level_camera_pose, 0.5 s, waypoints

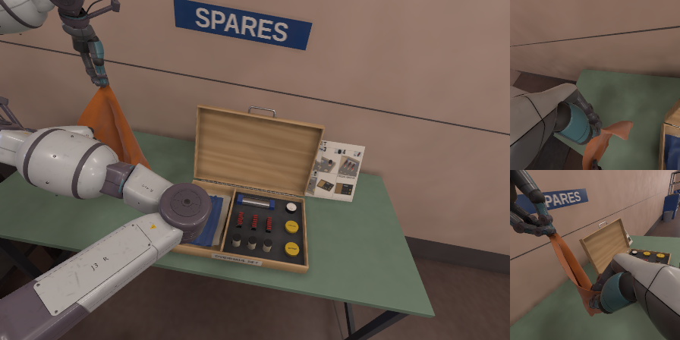R -478 527 632, -24 72 65, 94 2 33, 0, tips 21 50 154, 31 64 155, 8 60 154. L -445 376 765, 23 93 -28, 60 -36 -71, 0, tips 22 -54 152, 31 -67 156, 7 -52 149. Base. Camera 928, 9 67 74, 99 -13 0
R381632408476572565594502533000t500500500i500500500m500500500 L389594441523593472560464429000t500500500i500500500m500500500 B500500500

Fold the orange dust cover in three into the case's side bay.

R388627403479584549595506530000t506542480i497472487m499488493 L395597443535589471569455443001t505466482i496532485m500503498
